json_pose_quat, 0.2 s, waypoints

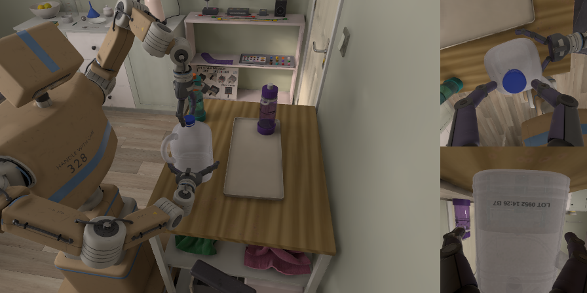R 415 138 86, -10 97 -21, -100 -10 0, 126, tips 0 -90 136, 0 94 134. L 401 180 265, 0 -1 -100, -17 -98 1, 60, tips 0 39 146, 0 -37 146. Base. Camera 659 -613 847, -14 74 -66, 99 16 -3
{"right": {"position": [0.415, 0.138, 0.086], "rotation": [0.422, -0.576, 0.522, 0.466], "gripper": 0.126, "thumb": [0.000, -0.090, 0.136], "index": [0.000, 0.094, 0.134]}, "left": {"position": [0.401, 0.180, 0.265], "rotation": [0.003, 0.996, -0.087, -0.001], "gripper": 0.060, "thumb": [0.000, 0.039, 0.146], "index": [0.000, -0.037, 0.146]}, "base": [0.000, 0.000, 0.000]}

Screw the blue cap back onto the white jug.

{"right": {"position": [0.419, 0.121, 0.091], "rotation": [0.425, -0.575, 0.519, 0.468], "thumb": [0.000, -0.099, 0.128], "index": [0.000, 0.100, 0.130]}, "left": {"position": [0.400, 0.180, 0.286], "rotation": [0.002, 0.996, -0.086, -0.001], "gripper": 0.070, "thumb": [0.000, 0.044, 0.146], "index": [0.000, -0.042, 0.146]}}
